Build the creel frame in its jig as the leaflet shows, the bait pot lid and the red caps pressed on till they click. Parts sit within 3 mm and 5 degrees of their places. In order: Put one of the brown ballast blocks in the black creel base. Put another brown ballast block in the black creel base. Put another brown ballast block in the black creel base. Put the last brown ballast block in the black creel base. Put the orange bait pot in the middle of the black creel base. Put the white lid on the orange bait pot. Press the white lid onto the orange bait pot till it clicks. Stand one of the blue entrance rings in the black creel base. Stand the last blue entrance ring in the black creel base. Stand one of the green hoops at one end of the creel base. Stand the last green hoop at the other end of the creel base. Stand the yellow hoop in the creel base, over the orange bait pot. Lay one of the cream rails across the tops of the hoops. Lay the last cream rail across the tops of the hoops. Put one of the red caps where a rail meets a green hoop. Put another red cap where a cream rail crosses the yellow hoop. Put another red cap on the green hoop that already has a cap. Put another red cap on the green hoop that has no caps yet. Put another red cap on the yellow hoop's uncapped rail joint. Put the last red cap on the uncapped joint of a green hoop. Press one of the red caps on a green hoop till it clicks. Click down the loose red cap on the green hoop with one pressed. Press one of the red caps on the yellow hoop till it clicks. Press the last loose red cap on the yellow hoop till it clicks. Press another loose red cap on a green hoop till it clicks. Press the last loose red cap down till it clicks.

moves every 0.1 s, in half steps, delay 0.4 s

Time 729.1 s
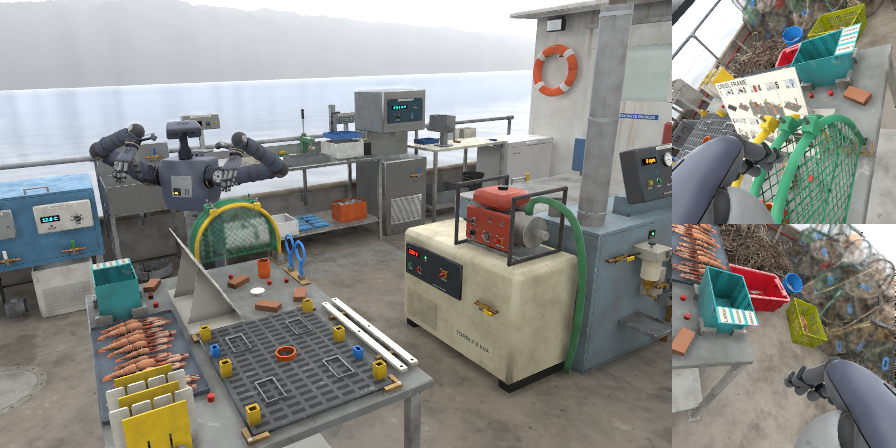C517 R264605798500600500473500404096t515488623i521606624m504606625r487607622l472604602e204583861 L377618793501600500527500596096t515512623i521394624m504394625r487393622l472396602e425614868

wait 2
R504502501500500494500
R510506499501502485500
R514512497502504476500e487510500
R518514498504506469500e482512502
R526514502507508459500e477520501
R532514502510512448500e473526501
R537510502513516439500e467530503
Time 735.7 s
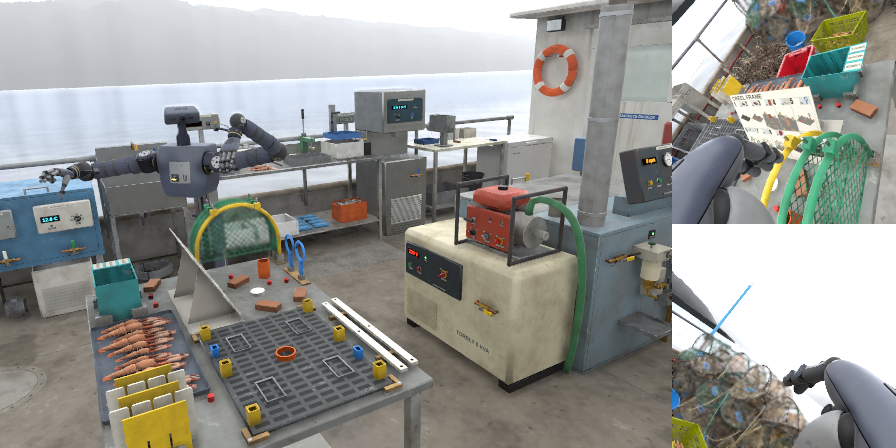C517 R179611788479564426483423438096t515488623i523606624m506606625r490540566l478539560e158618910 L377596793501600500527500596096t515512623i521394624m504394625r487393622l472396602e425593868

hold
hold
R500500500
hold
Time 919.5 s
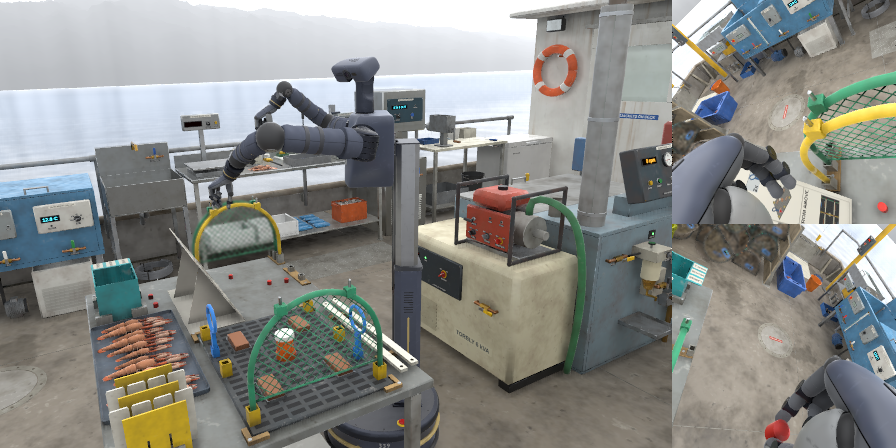C517 R416564815500600500400500494005t515533624i515561625m507545564r490541558l478541552e489559864 L385621723497600502586503450031t515476624i524430625m506430625r490460566l479461559e445547643

L494494599501538502500e485538586
L497500584501536502500e492534577
L502508563501534502500
L506512536501526502500
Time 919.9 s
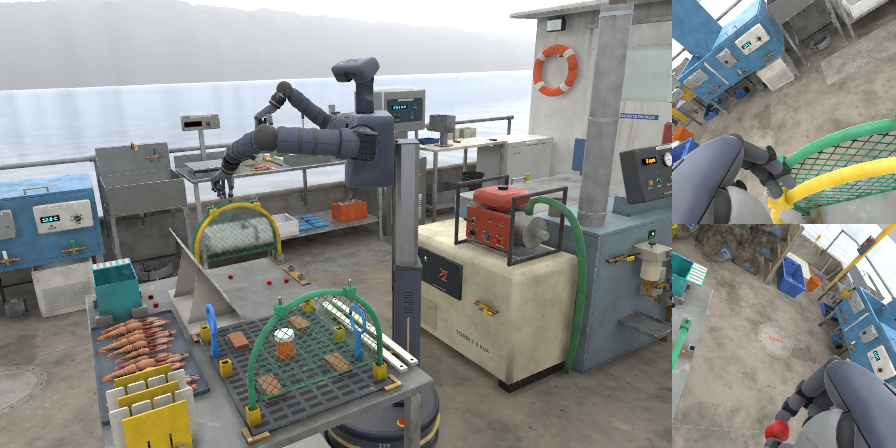C517 R416564815500600500400500494005t515533624i515561625m507545564r490541558l478541552e489559864 L383619746498600502569503427032t515476624i524430625m506430625r490460566l479461560e439551660

L506510517503518501500
L503506503
hold
hold
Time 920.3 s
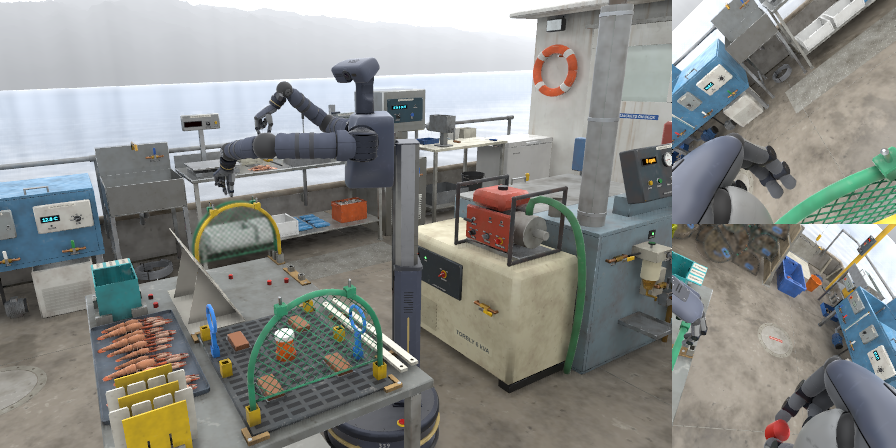C517 R416565815500600500400500494005t515533624i515561625m507545564r490541558l478541552e489560864 L382619765499600503547503412032t515476624i524430625m506430625r490460566l479461560e437560677

hold
L501520502498500501500
L501540502
L500550500498500501500
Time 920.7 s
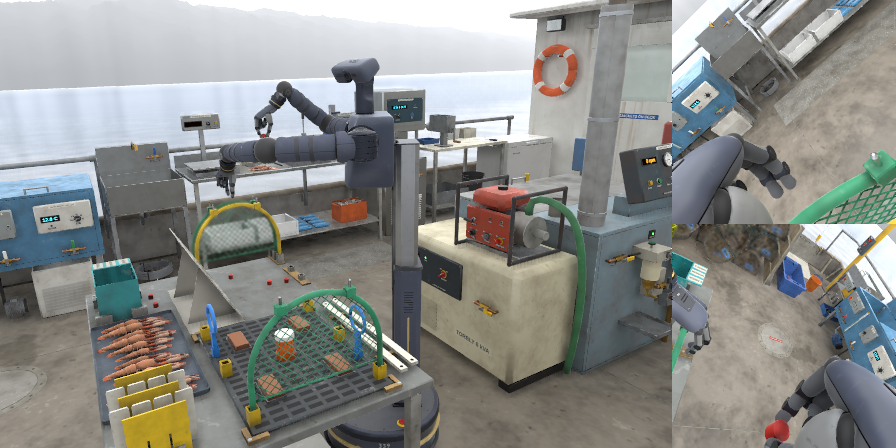C517 R416564815500600500400500494005t515533624i515561625m507545564r490541558l478541552e489560864 L383621767499600504539504408032t515476624i524430625m506430625r490460566l479461560e438563679

L499548498
L502542499
L500530500
L500516500
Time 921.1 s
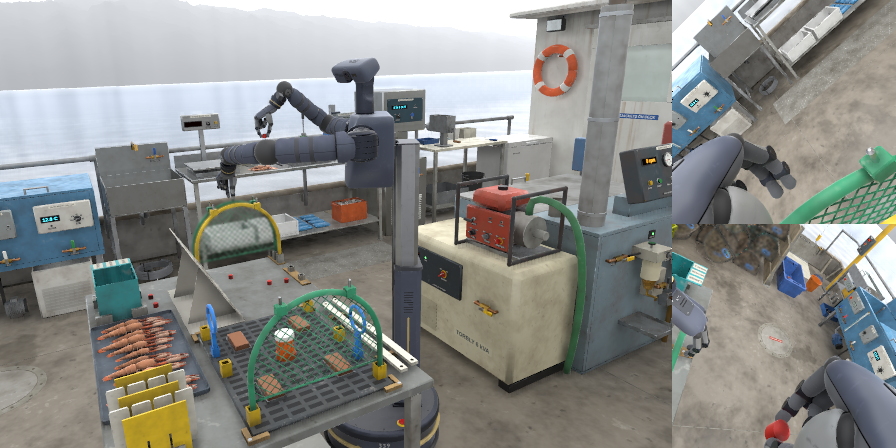C517 R417564815500600500400500494005t515533624i515561625m507545564r490541558l478541552e489560864 L383625767499600503539503408032t515476624i524430625m506430625r490460566l479461560e438565680

hold
hold
hold
hold
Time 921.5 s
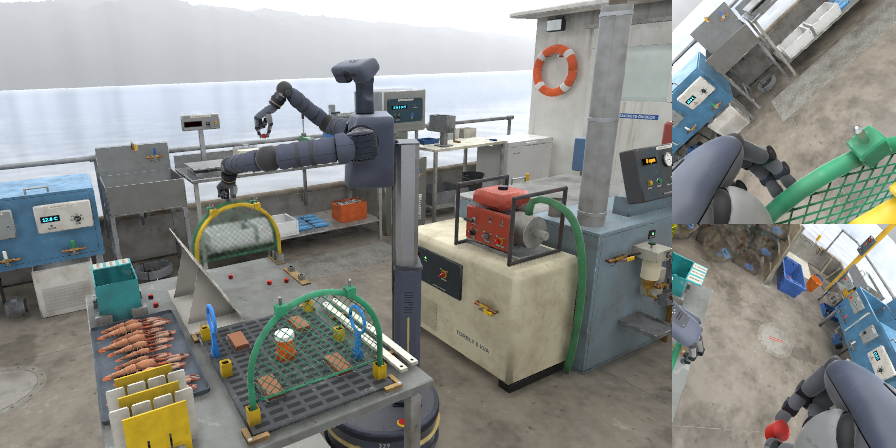C517 R416564815500600500400500494005t515533624i515561625m507545564r490541558l478541552e489560864 L383634767499600503539503408032t515476624i524430625m506430625r490460566l479461560e438571681

L501500497
hold
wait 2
Lt500492501i498504501m498505501
Lt501486499
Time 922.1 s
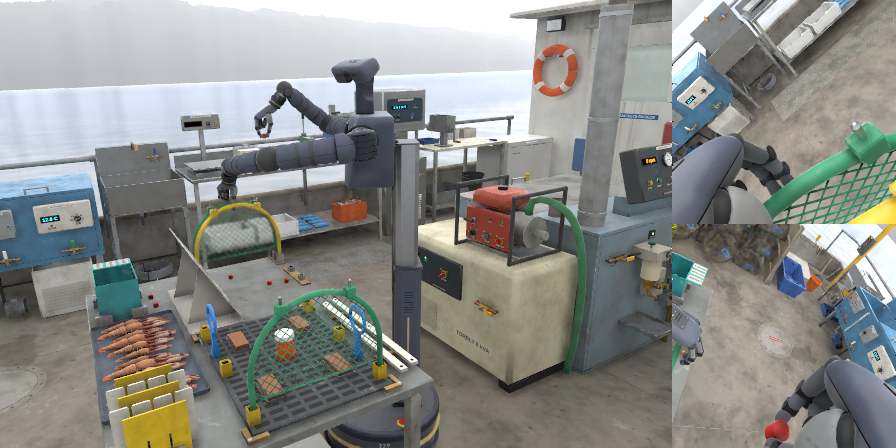C517 R416564815500600500400500494005t515533624i515561625m507545564r490541558l478541552e489560864 L383635767498600503539503408032t515476624i524430625m506430625r490460566l479461560e438571681

Lt501485498i499504500m498505501
Lt503483496i500504500m499505501
Lt503485496i500504500m500505500
Lt502487496i500504500m500505500
Lt501492498i499504500m500506500
Lt501488496i499504500m500506499
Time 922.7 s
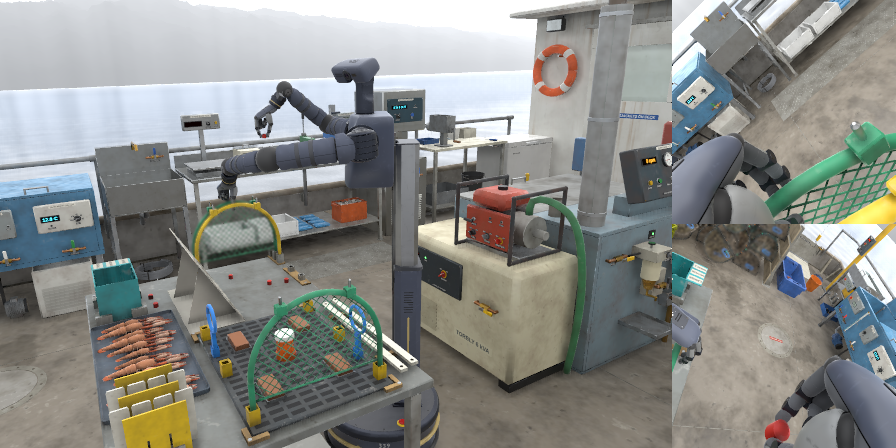C517 R416564815500600500400500494005t515533624i515561625m507545564r490541558l478541552e489560864 L383635767498600503539503408016t516465624i522433626m504435626r490460566l479461560e438571681

Lt501486494i499504500m500506499
Lt501483492i500504500m501508498
Lt502481490
Lt502479487i501505499
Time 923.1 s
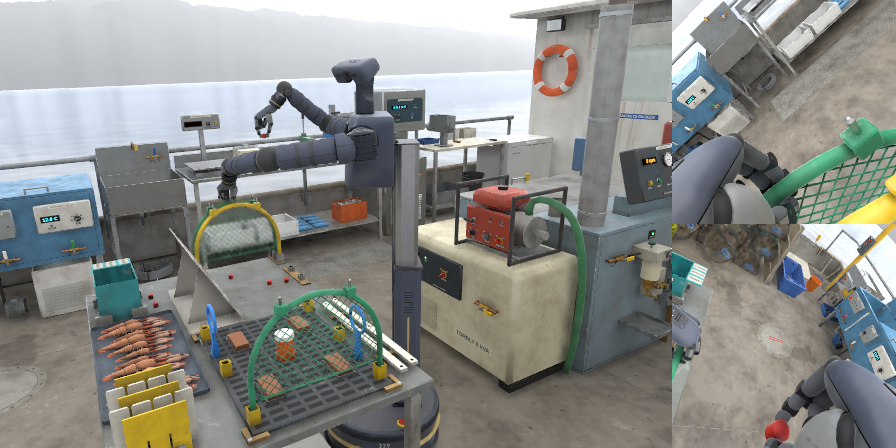C517 R417564815500600500400500494005t515533624i515561625m507545564r490541558l478541552e489560864 L383635767498600503539503408000t518453621i522437626m504439627r490460566l479461560e438571681

Lt501479488i500507499
L498490501t501479487e500486500
L499470503
L499452503
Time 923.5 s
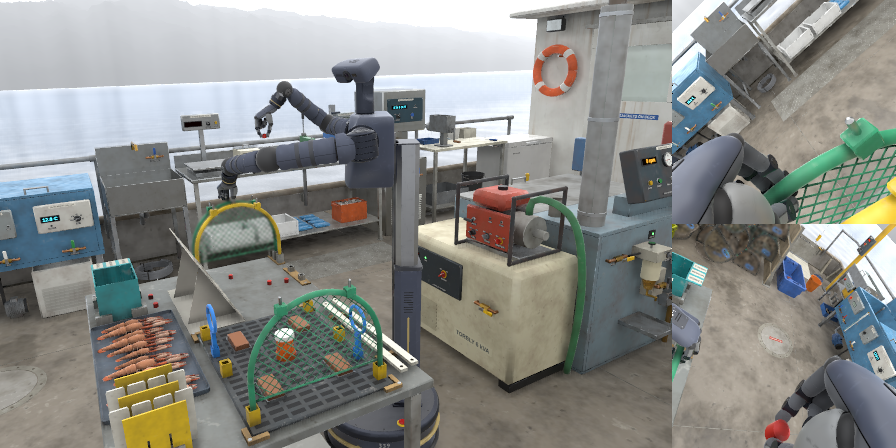C517 R417564815500600500400500494005t515533624i515561625m507545564r490541558l478541552e489560864 L383634767498600503539503408000t518451621i522437627m504440628r490460566l479461560e438571680

L502444499
L502436499
L502430499
L502420499e499452496
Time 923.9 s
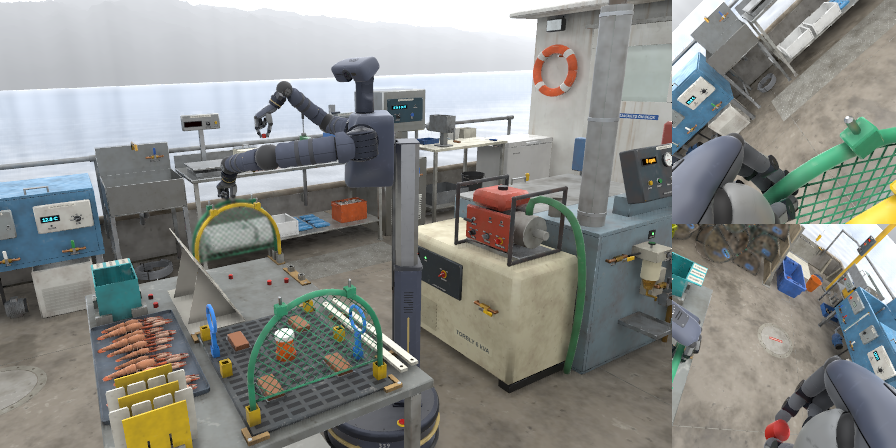C517 R416564815500600500400500494005t515533624i515561625m507545564r490541558l478541552e489559864 L383633766498600502539503408000t518451621i522436628m504439628r490460566l479461560e438568680

L506406500e499446496
L509394501e502444495
L511390501e506440498
L513390500e507442502
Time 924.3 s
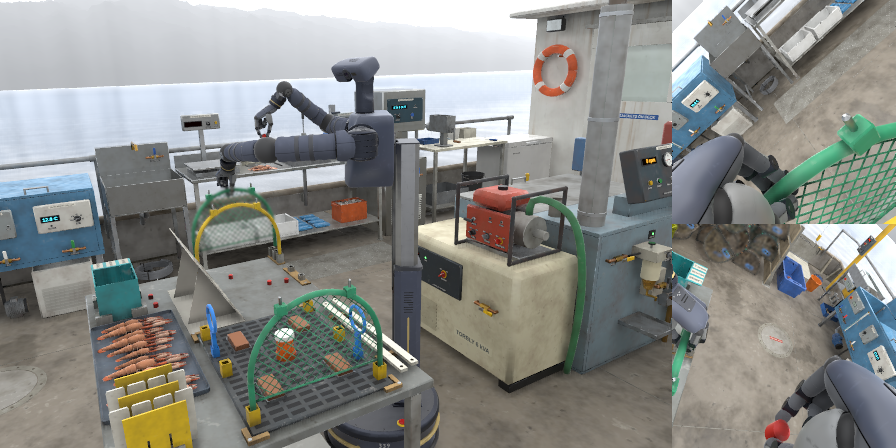C517 R417564815500600500400500494005t515533624i515561625m507545564r490541558l478541552e490559864 L383619767498600503539503408000t518451621i522435628m504440628r490460566l479461560e438562679

L512390498e510446503
L510390499e511446509
L510392499e513448513
L512394492e513450508
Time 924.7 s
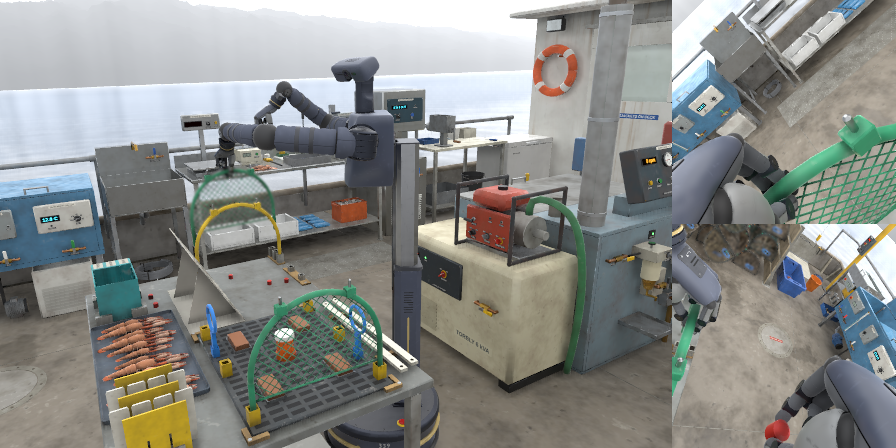C517 R416564815500600500400500494005t515533624i515561625m507545564r490541558l478541552e490559864 L384597767498600503540503408000t518451621i522435628m504440628r490460566l479461560e438549678

L515396476500502500500e516450492
L521408455e515456470
L523422431e515464444
L525444411e516474423
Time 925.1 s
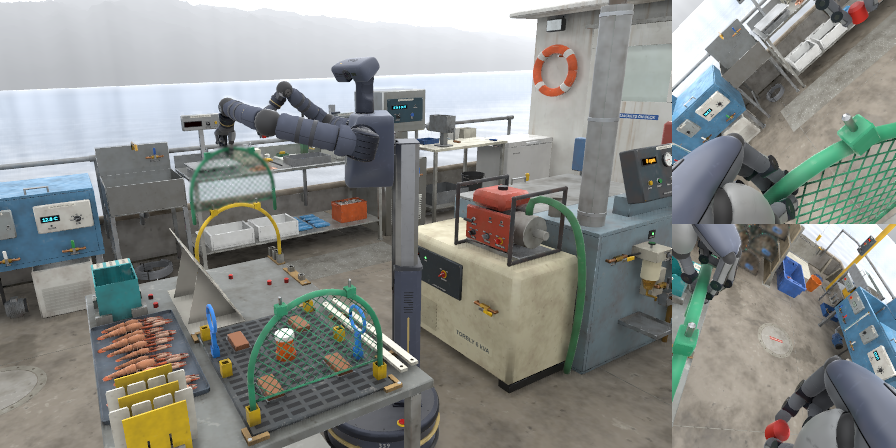C517 R416564815500600500400500494005t515533624i515561625m507545564r490541558l478541552e489559864 L387573767498600503539503408000t518451621i522435628m504440628r490460566l479461560e441538679

L526464398e517486408
L528480395e519496402
L526488396e525502405
L526490396e528506410
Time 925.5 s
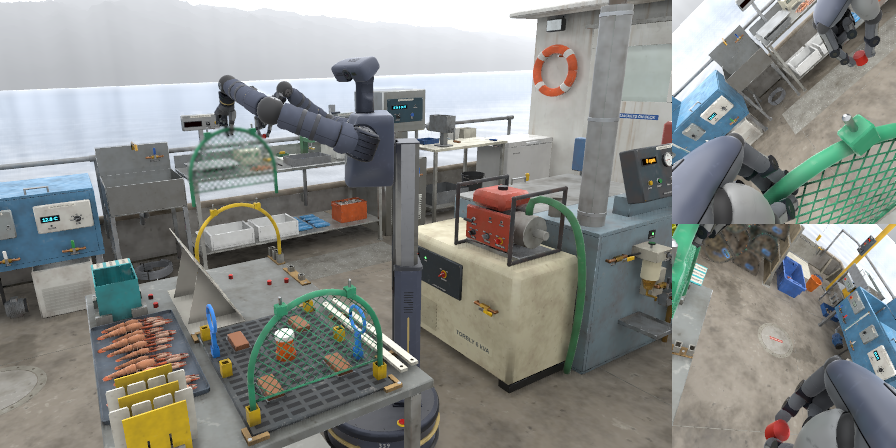C517 R416564815500600500400500494005t515533624i515561625m507545564r490541558l478541552e490559864 L391553758498600503539503408000t518451621i522435628m504440628r490460566l479461560e444528672

L526490396e532510415
L528490395e535512418
L528490395e539514423
L527490394e541514429
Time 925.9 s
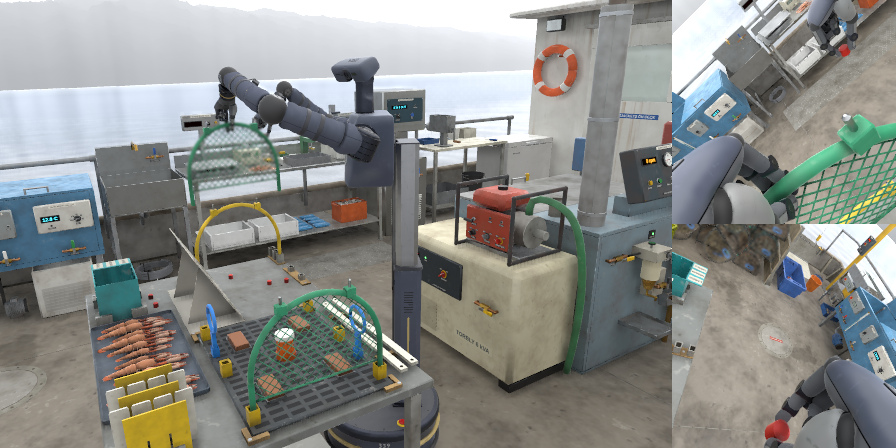C517 R416564815500600500400500494005t515533624i515561625m507545564r490541558l478541552e490559864 L396548736498600503539503408000t518451621i522435628m504440628r490460566l479461560e449527651

L525490394e543516435
L526488396e545516440
L526490398e546518444
L526490398e546518448
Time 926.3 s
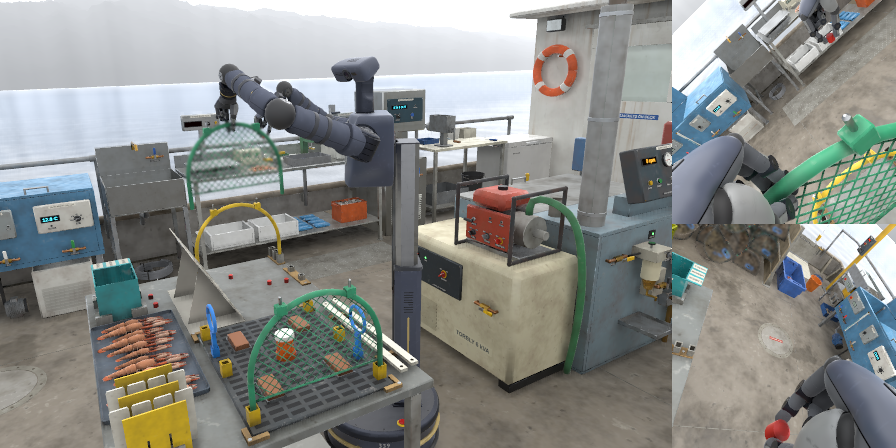C517 R416564815500600500400500494005t515533624i515561625m507545564r490541558l478541552e490559864 L402546713498600503539503408000t518451621i522435628m504440628r490460566l479461560e457529633

L526490396e544516455
L528490395e545518459
L528490395e545516464
L526490396e541518467
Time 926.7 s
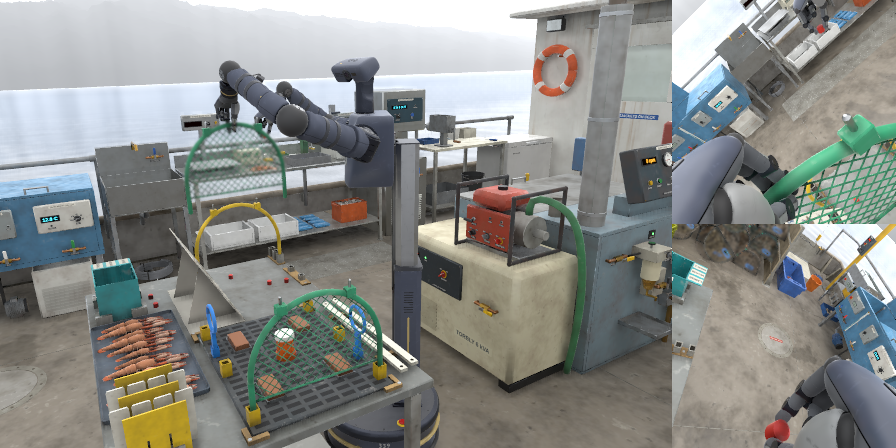C517 R416564815500600500400500494005t515533624i515561625m507545564r490541558l478541552e489559864 L407544690498600503539503408000t518451621i522435628m504440628r490460566l479461560e467533619

L526494396e541514471
L524508399
L526526402
L524550416
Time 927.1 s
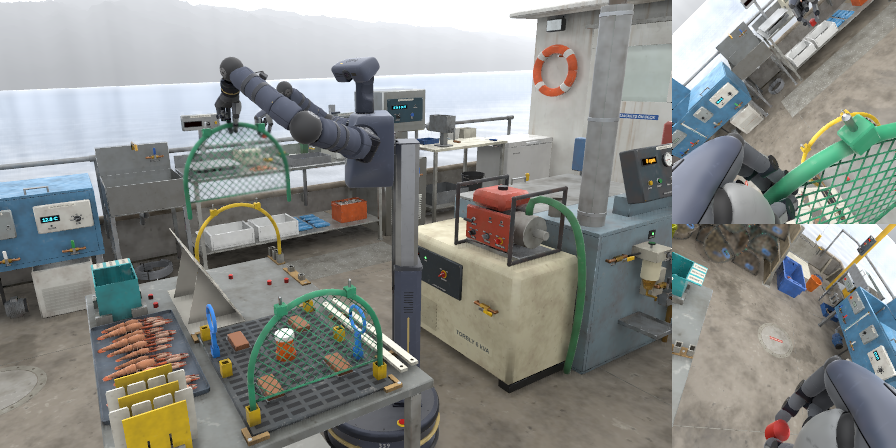C517 R416564815500600500400500494005t515533624i515561625m507545564r490541558l478541552e489559864 L413542667498600503539503408000t518451621i522435628m504440628r490460566l479461560e477538609

L522574433
L515590452
L514598472
L511602483
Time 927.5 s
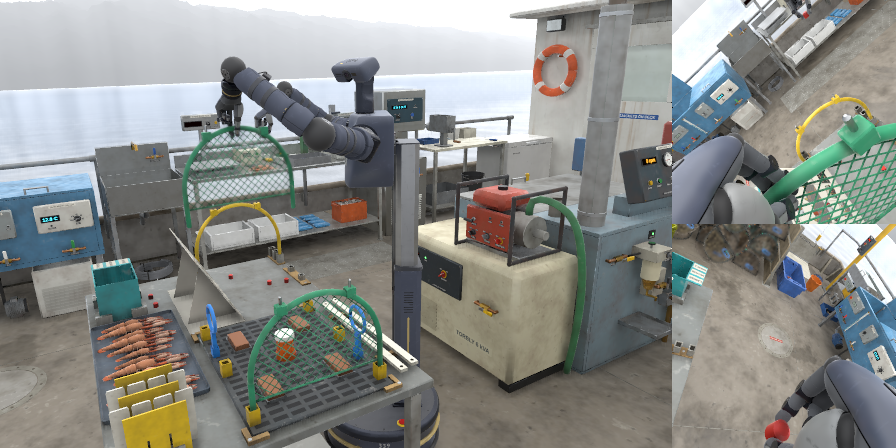C517 R416564815500600500400500494005t515533624i515561625m507545564r490541558l478541552e489559864 L419544645498600503539503408000t518451621i522435628m504440628r490460566l479461560e487543602

L511604488
L509606489
L510606486
L510604486
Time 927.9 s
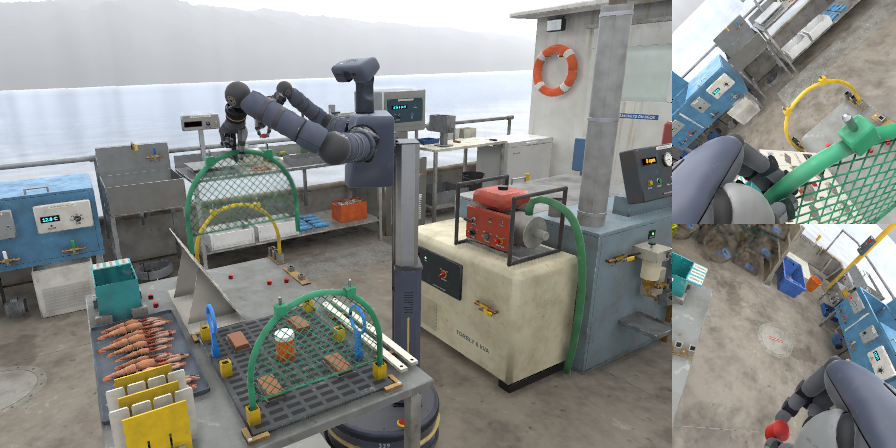C517 R416564815500600500400500494005t515533624i515561625m507545564r490541558l478541552e489559864 L423563633499600503539503408000t518451621i522435628m504440628r490460566l479461560e498552597

L510604486
L509602489
L506596492
L503580497
